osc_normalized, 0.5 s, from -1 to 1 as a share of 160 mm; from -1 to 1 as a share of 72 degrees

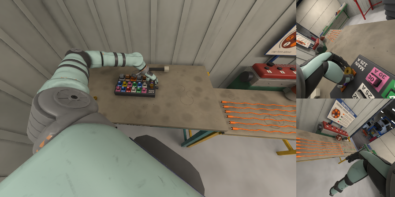R 355 -473 398, 0 0 -100, 91 -42 0, 81, tips 13 -10 103, 18 89 104, 3 90 105. L 465 303 68, 0 1 -100, -37 93 1, 18, tips 13 -24 104, 19 -56 105, 3 -55 105. Base. Camera 64 41 599, 45 33 -83, 57 -82 -2

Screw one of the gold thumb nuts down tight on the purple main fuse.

[0.003, 0.003, 0.001, 0.000, 0.000, 0.000, -1.00, 0.000, 0.000, 0.000, 0.000, 0.000, 0.000, 0.000, 0.000, 0.000, -0.001, -0.005, 0.004, -0.005, 0.000, -0.774, 0.91, -0.002, 0.006, 0.005, 0.003, 0.006, -0.001, 0.000, 0.000, 0.000, 0.000, 0.000, 0.000]
